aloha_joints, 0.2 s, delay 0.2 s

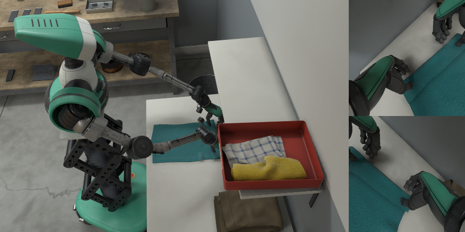R joints 50 16 -60 48 41 -43 24, 615 -108 809, -9 7 -99, 98 17 -7, 30, tips 15 25 124, 21 69 125, 4 69 125, -13 70 122, -27 72 109. L joints 55 10 -67 42 48 -40 23, 618 62 811, -9 -8 -99, -97 23 7, 29, tips 15 -25 124, 21 -69 126, 4 -69 126, -13 -69 122, -28 -72 109. Torso joints 367. Base. Camera 387 -1137 2241, 1 67 -74, 100 -8 -6
[0.953, 0.182, -1.173, 0.731, 0.836, -0.691, 0.395, 0.30, 0.015, -0.025, 0.124, 0.021, -0.069, 0.126, 0.004, -0.069, 0.126, -0.013, -0.069, 0.122, -0.028, -0.072, 0.109, 0.873, 0.275, -1.043, 0.845, 0.722, -0.748, 0.416, 0.31, 0.015, 0.025, 0.124, 0.021, 0.069, 0.125, 0.004, 0.069, 0.125, -0.013, 0.070, 0.122, -0.027, 0.072, 0.109, 0.367, 0.000, 0.000, 0.000]

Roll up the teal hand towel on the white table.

[0.969, 0.122, -1.163, 0.614, 0.888, -0.690, 0.312, 0.31, 0.015, -0.024, 0.124, 0.021, -0.069, 0.126, 0.004, -0.069, 0.125, -0.013, -0.069, 0.122, -0.028, -0.071, 0.110, 0.890, 0.232, -1.040, 0.755, 0.762, -0.741, 0.354, 0.31, 0.015, 0.025, 0.124, 0.021, 0.069, 0.125, 0.004, 0.069, 0.125, -0.013, 0.070, 0.122, -0.027, 0.072, 0.110, 0.367, 0.000, 0.000, 0.000]
